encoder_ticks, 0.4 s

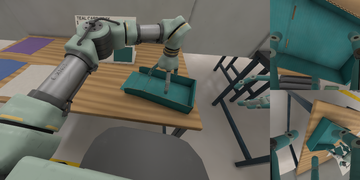R joints 129 81 -118 110 -81 89 105, 408 -340 959, 14 56 -82, 20 79 57, 79, tips 0 -48 147, 41 24 147, -41 24 147. L joints 101 0 -97 69 -111 106 -17, 535 -60 887, 0 0 -100, 62 -78 0, 142, tips 0 82 147, 71 -41 147, -71 -41 147. Torso joints 241. Base. Head 10 48. Camera 102 11 1274, 65 12 -75, 18 -98 0
3521,2966,708,3299,1128,3059,3240,79,0,-48,147,41,24,147,-41,24,147,3195,2052,947,2836,781,3255,1852,142,0,82,147,71,-41,147,-71,-41,147,241,0,0,2048,2167,2598

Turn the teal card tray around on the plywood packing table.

3521,2966,708,3299,1128,3059,3240,80,0,-47,147,42,24,147,-41,24,147,3208,2022,934,2815,812,3237,1619,142,0,82,147,71,-41,147,-71,-41,147,241,0,0,2048,2167,2598
